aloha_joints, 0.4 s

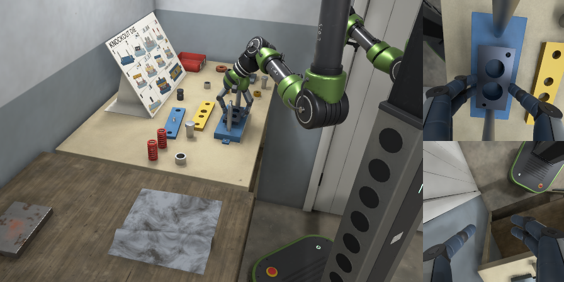R joints 3 -7 116 -32 -86 -128, 446 -300 106, 0 0 -100, -50 87 0, 60, tips 0 -39 145, 12 38 146, -12 38 146. L joints -11 -16 115 -34 -80 -124, 396 224 53, -4 3 -100, 70 71 -1, 48, tips 0 32 144, 12 -33 147, -12 -33 146. Torso joints 766. Base. Camera -510 874 671, 70 -44 -56, -50 -86 4
[-0.193, -0.271, 2.013, -0.595, -1.388, -2.167, 0.38, 0.000, 0.032, 0.144, 0.012, -0.033, 0.147, -0.012, -0.033, 0.146, 0.059, -0.115, 2.028, -0.565, -1.495, -2.228, 0.47, 0.000, -0.039, 0.145, 0.012, 0.038, 0.146, -0.012, 0.038, 0.146, 0.766, 0.000, 0.000, 0.000]

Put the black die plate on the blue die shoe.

[-0.195, -0.272, 1.985, -0.600, -1.367, -2.150, 0.26, 0.000, 0.008, 0.137, 0.012, -0.012, 0.142, -0.012, -0.012, 0.141, 0.059, -0.116, 2.028, -0.565, -1.494, -2.228, 0.48, 0.000, -0.040, 0.145, 0.012, 0.037, 0.146, -0.012, 0.037, 0.146, 0.766, 0.000, 0.000, 0.000]
